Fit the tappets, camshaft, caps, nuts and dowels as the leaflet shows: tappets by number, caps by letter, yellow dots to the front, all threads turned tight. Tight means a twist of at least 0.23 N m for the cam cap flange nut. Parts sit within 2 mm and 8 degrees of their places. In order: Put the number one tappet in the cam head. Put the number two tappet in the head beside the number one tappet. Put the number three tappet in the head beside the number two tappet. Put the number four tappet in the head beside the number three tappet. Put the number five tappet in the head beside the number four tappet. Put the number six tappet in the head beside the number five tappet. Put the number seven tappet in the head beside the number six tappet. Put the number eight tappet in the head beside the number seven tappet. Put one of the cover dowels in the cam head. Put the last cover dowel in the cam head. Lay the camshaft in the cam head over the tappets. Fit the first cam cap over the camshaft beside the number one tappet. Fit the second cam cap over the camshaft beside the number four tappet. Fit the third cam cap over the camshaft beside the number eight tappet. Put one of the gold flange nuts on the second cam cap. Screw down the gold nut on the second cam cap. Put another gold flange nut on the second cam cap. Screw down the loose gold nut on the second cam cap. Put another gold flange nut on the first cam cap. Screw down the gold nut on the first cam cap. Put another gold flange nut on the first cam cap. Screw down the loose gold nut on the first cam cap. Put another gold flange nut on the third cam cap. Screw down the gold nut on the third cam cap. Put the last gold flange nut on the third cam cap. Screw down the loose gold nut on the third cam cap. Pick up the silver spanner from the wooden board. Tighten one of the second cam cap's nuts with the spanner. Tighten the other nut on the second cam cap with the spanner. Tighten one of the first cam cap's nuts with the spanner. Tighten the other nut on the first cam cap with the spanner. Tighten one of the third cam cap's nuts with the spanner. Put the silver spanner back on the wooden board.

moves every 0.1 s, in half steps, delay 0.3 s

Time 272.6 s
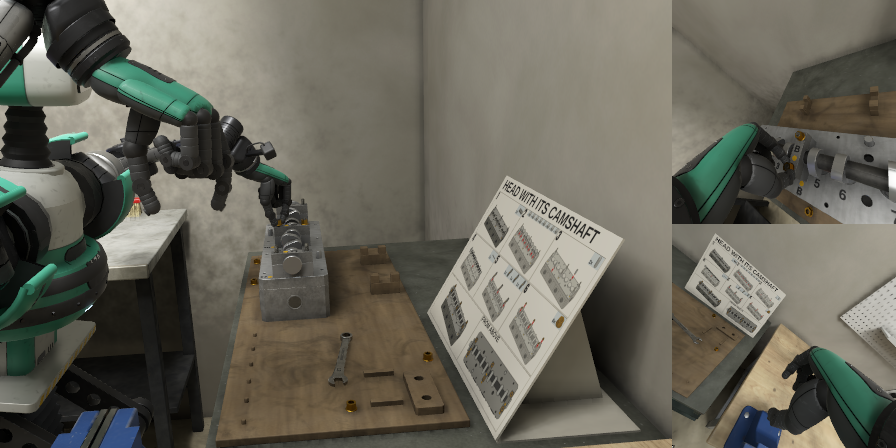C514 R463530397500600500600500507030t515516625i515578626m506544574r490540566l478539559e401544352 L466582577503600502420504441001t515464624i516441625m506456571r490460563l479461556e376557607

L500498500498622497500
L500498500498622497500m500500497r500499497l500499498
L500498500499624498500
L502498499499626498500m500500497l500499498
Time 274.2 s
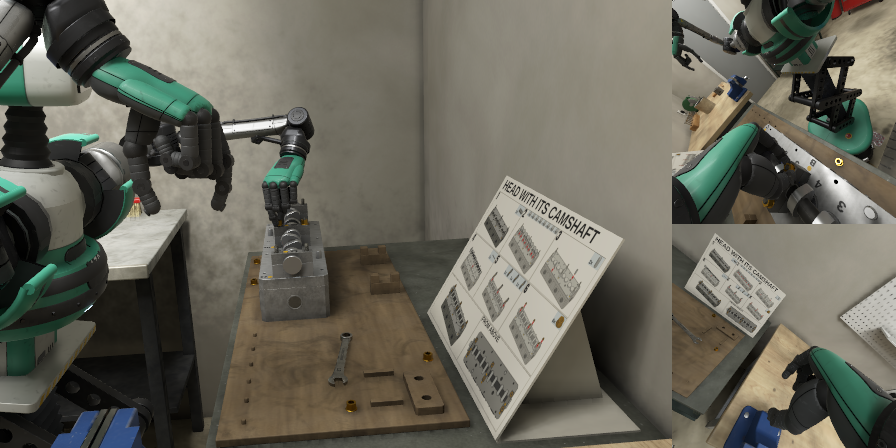C514 R464530397500600500600500507030t515516625i515578626m506544574r490540566l478539559e401544352 L466582577499600495525505597002t516466624i516443625m506455562r490458556l478458551e395543606

L497498500499372498500t501501500i500498500
L502500499500374497500t501502500i500499500e418572483
L500500500502376499500i500499500
L500498500500378500500i500499499e459528486
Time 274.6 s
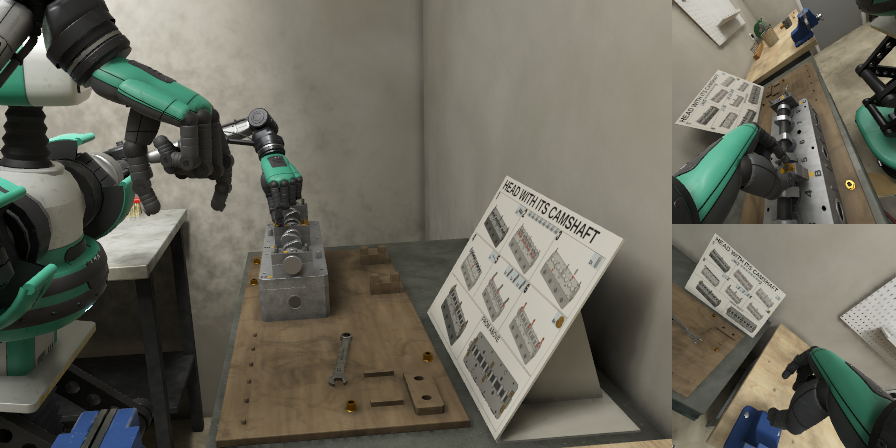C514 R463530397500600500600500507030t515516625i515578626m506544574r490540566l478539559e401544352 L466582577502600496442505581005t516468625i516440626m506455562r490458556l478458551e374558607

L499498498500378500500t499500500i499498500m500500502r500501504l500501503
L499498498502378499500m500503504l500501504e509486505
L499500498503376500500m500501507l500501502
L502500499503374500500m500500504r500500502l500500502
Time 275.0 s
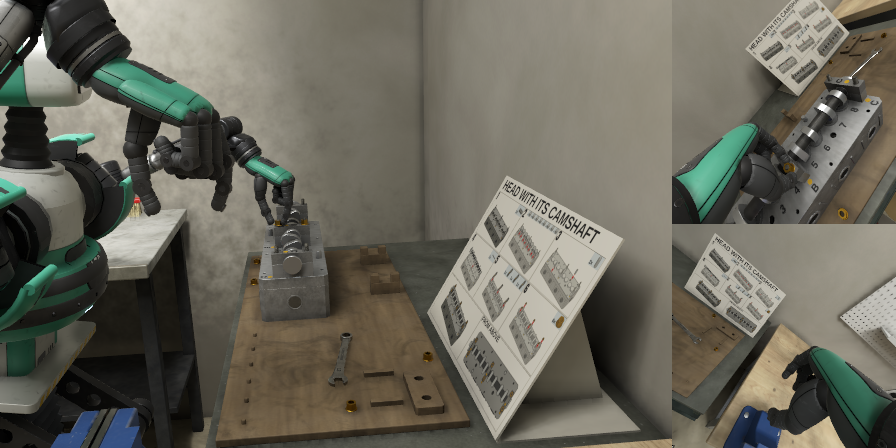C514 R463530397500600500600500507030t515516625i515578626m506544574r490540566l478539559e401544352 L466581577504600499400504509007t516469624i516439625m506455563r490459557l478459552e364564605

L503500500503372500500m500500502r500500502
L503500500503374500500m500500502r500501503
L503498500504396502500r500501503l501500502
L500498500502424503500m500500502r500500502e586442484
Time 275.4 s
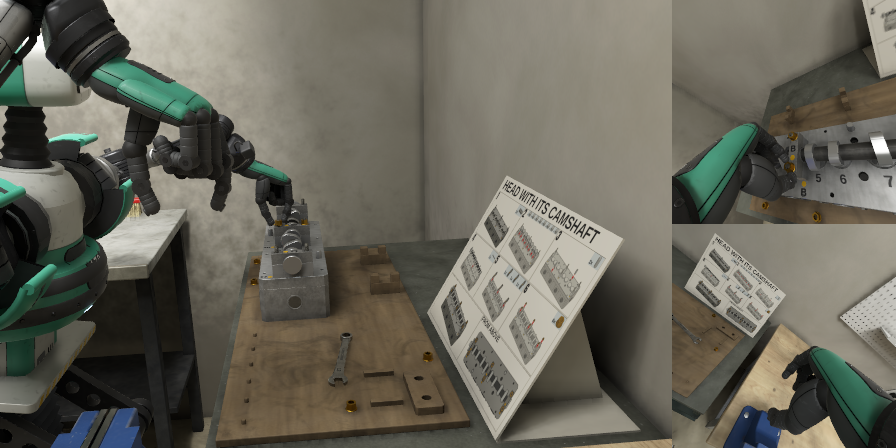C514 R463530397500600500600500507030t515516625i515578626m506544574r490540566l478539559e401544352 L465582577504600502429504430007t516469625i515437626m506456568r490459561l478460555e378553608

Re492496499 L499500498501442504500m500500502r500500502e559436482
L497498500501446502500m500500502r500500502l500500501e546424477
L498498501501450502500m500500502e539430475
L500498503501466502500m500500502l500501501
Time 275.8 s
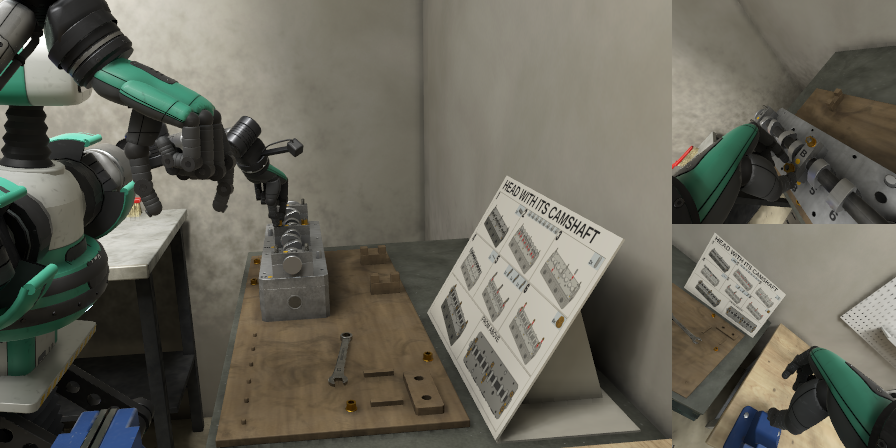C514 R464530397500600500600500507030t515516625i515578626m506544574r490540566l478539559e400543352 L466582577502600504481504402007t516469625i515437626m507457571r490460564l478460557e396540605

L501498502m500500502
hold
Ll501500501
hold
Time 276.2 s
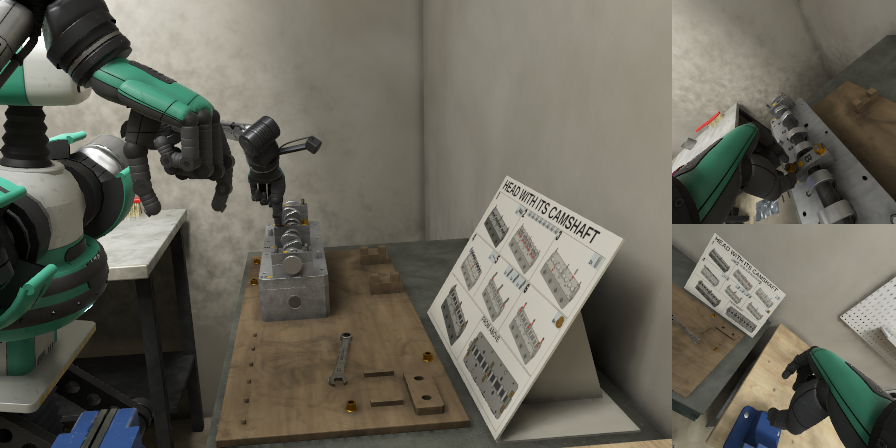C514 R464530397500600500600500507030t515516625i515578626m506544574r490540566l478539559e401544352 L466582577500600505505505400007t516469625i515437626m507457574r490460566l478460559e401531602

hold
Lt500495500i501506500
L500502500l500501500
Lt500495500i501507500
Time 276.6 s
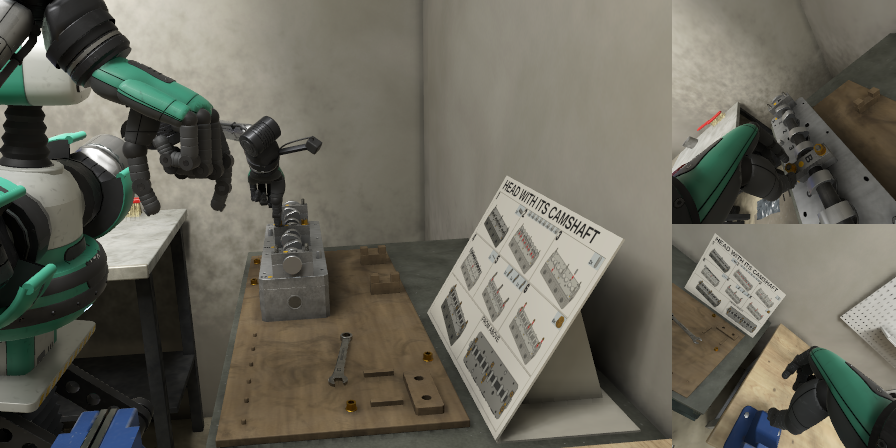C514 R463530397500600500600500507030t515516625i515578626m506544574r490540566l478539559e401544352 L465582577500600505505505400007t516469625i515437626m507457574r490460566l479460559e401531602

L500504500500508500500t500497499i501504499
L499504498498550501500t500493498i501509497m500500499r500499499l500500499
L499504498498596501500t501488496i502513495m500500497r500500497l501500497e420590534
L498502501499622498500t501488495i502515494
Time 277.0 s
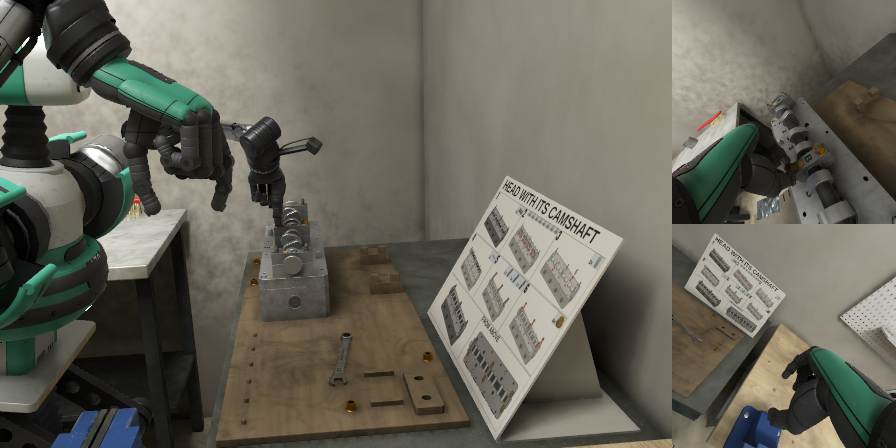C514 R463530397500600500600500507030t515516625i515578626m506544574r490540566l478539559e401544352 L466582577500600505500505400002t516466625i516441626m507457574r490460566l479461559e401531602

L497500502500626497500t501489496m500500497r500500497l501499497
L497500500500628497500m500500497r500500497
L499500498502628499500m500500497r500500497l500500498
L499500498499626498500m500500497r500500497l500500498
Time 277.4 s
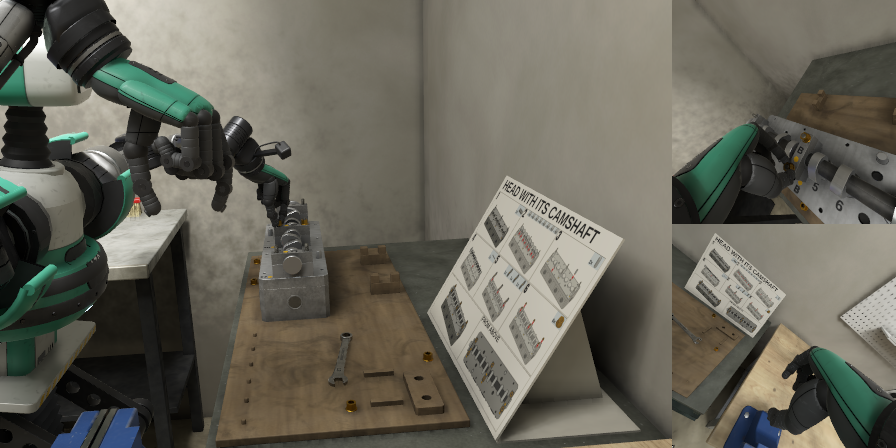C514 R463530397500600500600500507030t515516625i515578626m506544574r490540566l478539559e401544352 L466582577502600503434504425000t516465624i516442626m507457571r490460563l479461556e381552608

L500500500499624498500
L500500500498622497500m500500497r500499497l500499498
L500498500498622497500
L500498500498624497500m500500497l500499498
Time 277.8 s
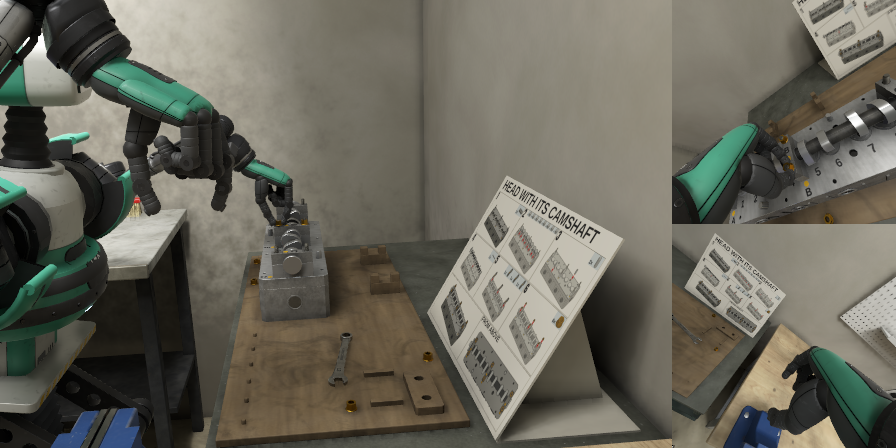C514 R463530397500600500600500507030t515516625i515578626m506544574r490540566l478539559e401544352 L466582577504600500400504502000t515464624i516442626m507456567r490460559l479460554e366566604

L500500500499626498500m500499498r500499499
L500500500499628498500
L502498499500628500500
L502498499500628500500m500499499r499499499l500499500
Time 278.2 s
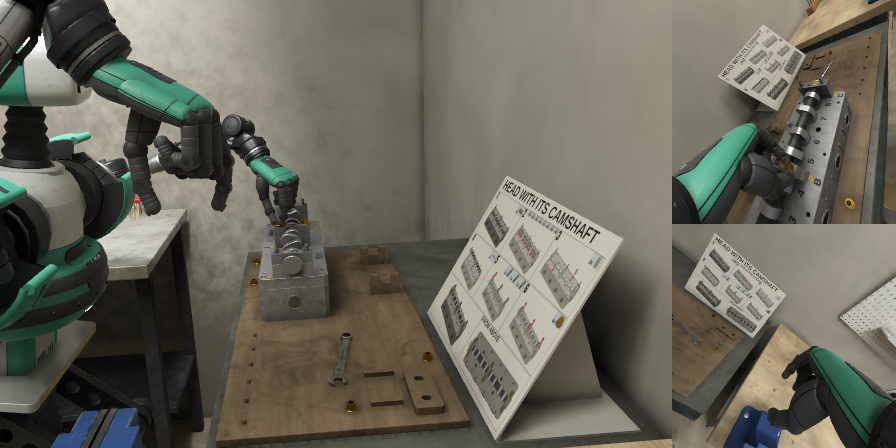C514 R463530397500600500600500507030t515516625i515578626m506544574r490540566l478539559e401544352 L466582577503600496436505577001t515465624i516442626m507456564r490459557l478459551e372560607

L500498497498624501500
L500498497497586500500
L500498497497540500500
hold
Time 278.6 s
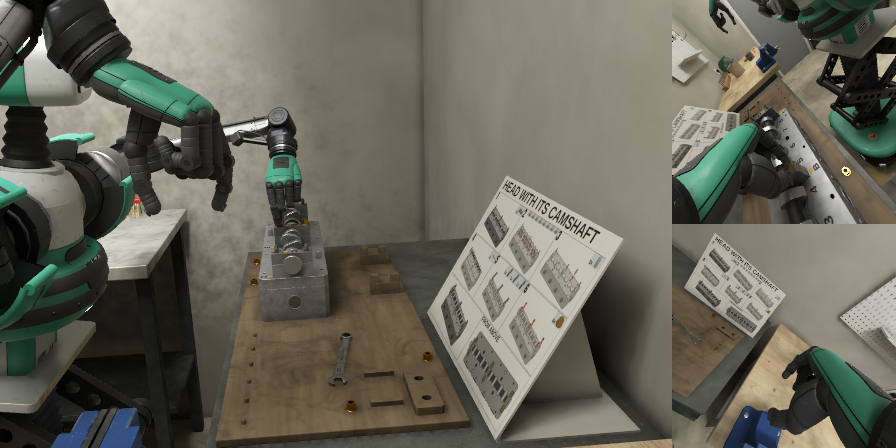C514 R464530397500600500600500507030t515516625i515578626m506544574r490540566l478539559e401544352 L466582577498600495528505596002t515465624i516443625m507454563r490458556l478458551e393543606

Li502512496r500499499
L499498498503496500500t500489497i502510497
L499498498503458500500t500495499i501504499r500499500
L499496498502412499500t500501500i500500499r500501500
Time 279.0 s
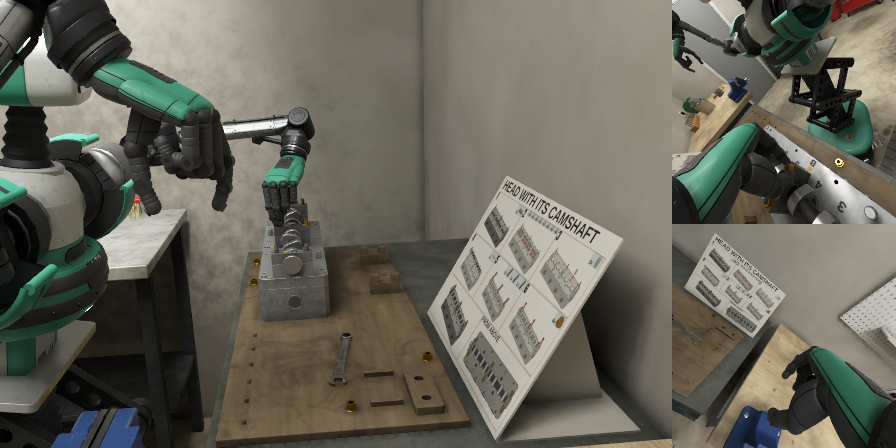C514 R463530397500600500600500507030t515516625i515578626m506544574r490540566l478539559e401544352 L466582577498600494536506593002t516466624i516443625m507454563r490458556l478458551e398541605

L496496501500382500500i499499500
L497496502500374500500t501501500i499498500e392580501
L498498501500372500500t501501500i499498500
L502500499500372497500i500499499
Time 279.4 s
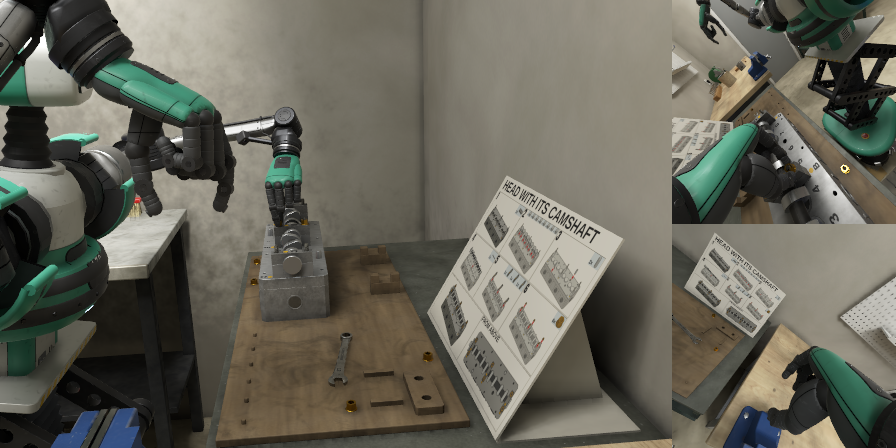C514 R463530397500600500600500507030t515516625i515578626m506544574r490540566l478539559e401544352 L466582577500600495476505597006t515468625i516441626m507454563r490458556l478458551e385549608

L500500500500374497500e431558480
L500498500500376497500i500498500m500500502r500500502l500501501
L499498498502378499500m500499503r500500503l500500503
L499500498502378499500m500502506r500501503l501502505e507486502
